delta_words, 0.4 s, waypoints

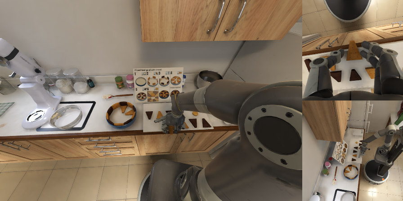R 145 647 338, 1 100 2, -98 0 18, 45, tips 0 -36 176, 30 34 179, 0 33 178, -30 118 163. Base. Head 11 47. Camera 695, 0 73 68, 100 0 0

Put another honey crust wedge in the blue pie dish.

R left 2 down 17 near 14 ccw 10 close 1t500501500i500500500m500500500r500506495 B500500501 E500500
